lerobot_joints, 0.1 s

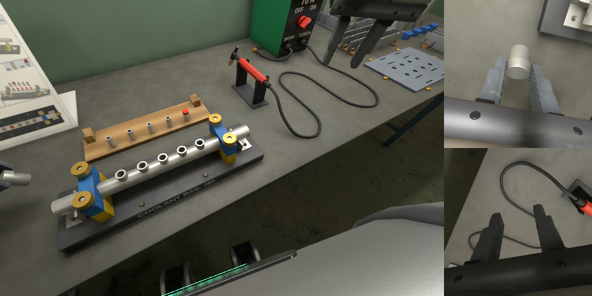R joints 111 73 -83 116 -78 110 -101, 360 -331 216, 8 -6 -100, 56 83 -1, 38. L joints 101 77 -96 117 -80 86 -40, 372 308 97, 3 -15 -99, -99 -17 0, 29. Torso joints 322. Base. Head -17 54. Camera 110 -22 386, 57 -18 -80, -30 -95 0
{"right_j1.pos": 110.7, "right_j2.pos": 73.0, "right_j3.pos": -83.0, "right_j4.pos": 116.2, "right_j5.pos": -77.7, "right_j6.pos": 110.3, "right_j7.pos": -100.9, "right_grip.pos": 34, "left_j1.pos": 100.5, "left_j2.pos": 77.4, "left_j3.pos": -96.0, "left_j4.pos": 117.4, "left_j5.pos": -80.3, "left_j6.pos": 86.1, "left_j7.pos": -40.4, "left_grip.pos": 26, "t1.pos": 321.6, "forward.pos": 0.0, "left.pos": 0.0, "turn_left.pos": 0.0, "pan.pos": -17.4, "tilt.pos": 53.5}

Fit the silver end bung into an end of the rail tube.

{"right_j1.pos": 110.7, "right_j2.pos": 73.0, "right_j3.pos": -83.0, "right_j4.pos": 116.2, "right_j5.pos": -77.8, "right_j6.pos": 110.3, "right_j7.pos": -100.9, "right_grip.pos": 34, "left_j1.pos": 97.2, "left_j2.pos": 88.6, "left_j3.pos": -94.9, "left_j4.pos": 119.8, "left_j5.pos": -69.4, "left_j6.pos": 76.1, "left_j7.pos": -51.0, "left_grip.pos": 0, "t1.pos": 321.6, "forward.pos": 0.0, "left.pos": 0.0, "turn_left.pos": 0.0, "pan.pos": -17.5, "tilt.pos": 53.5}
